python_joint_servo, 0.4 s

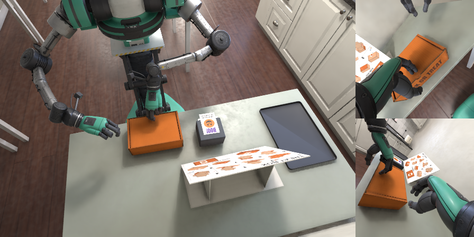R joints 41 55 -43 93 110 -51 -58, 516 -165 168, 16 35 -92, 35 85 39, 20, tips 15 29 125, 23 65 126, 6 64 125, -10 40 66, -21 39 60. L joints 59 37 -83 119 28 -77 68, 400 12 93, -5 1 -100, -96 28 5, 45, tips 15 -16 124, 24 -76 126, 6 -77 125, -10 -40 66, -21 -39 59. Torso joints 317. Base. Camera 961 45 927, -51 8 -86, 21 98 -4
right.servo_j([0.721, 0.961, -0.750, 1.631, 1.924, -0.883, -1.020])
right.gripper.move(0.020)
right.move_thumb(0.015, 0.029, 0.125)
right.move_index(0.023, 0.065, 0.126)
right.move_middle(0.006, 0.064, 0.125)
right.move_ring(-0.010, 0.040, 0.066)
right.move_little(-0.021, 0.039, 0.060)
left.servo_j([1.030, 0.641, -1.446, 2.084, 0.493, -1.343, 1.179])
left.gripper.move(0.045)
left.move_thumb(0.015, -0.016, 0.124)
left.move_index(0.024, -0.076, 0.126)
left.move_middle(0.006, -0.077, 0.125)
left.move_ring(-0.010, -0.040, 0.066)
left.move_little(-0.021, -0.039, 0.059)
torso.move(0.317)
base.move(0.000, 0.000, 0.000)

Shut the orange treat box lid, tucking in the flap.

right.servo_j([0.725, 0.958, -0.751, 1.625, 1.924, -0.887, -1.021])
right.gripper.move(0.021)
right.move_index(0.024, 0.065, 0.125)
right.move_middle(0.006, 0.065, 0.125)
right.move_ring(-0.010, 0.039, 0.066)
right.move_little(-0.021, 0.039, 0.059)
left.servo_j([1.032, 0.631, -1.446, 2.068, 0.522, -1.350, 1.163])
left.gripper.move(0.051)
left.move_index(0.026, -0.084, 0.126)
left.move_middle(0.006, -0.082, 0.126)
left.move_ring(-0.010, -0.040, 0.067)
